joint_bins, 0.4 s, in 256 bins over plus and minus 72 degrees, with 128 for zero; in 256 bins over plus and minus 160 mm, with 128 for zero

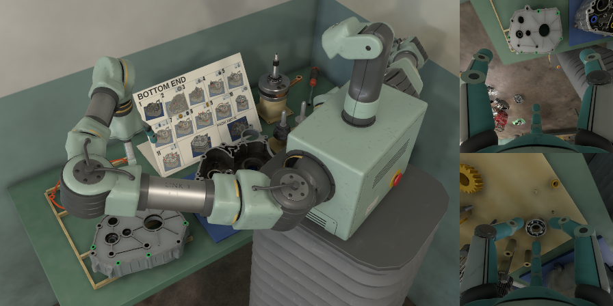R joints 43 71 -90 120 -150 71 130, 281 -364 27, 0 0 -100, 0 100 0, 49, tips 0 -33 147, 28 16 147, -28 16 147. L joints 109 50 -95 107 -115 117 -72, 465 260 402, 0 0 -100, 0 -100 0, 142, tips 0 82 147, 71 -41 147, -71 -41 147. Torso joints 467. Base. Camera -295 785 1295, 46 -54 -70, -76 -65 0

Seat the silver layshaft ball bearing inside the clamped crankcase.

127 127 128 126 128 127 128 60 128 136 128 122 124 128 133 125 128 128 128 128 128 128 128 128 255 128 128 128 128 128 128 128 128 128 128 128 128 128
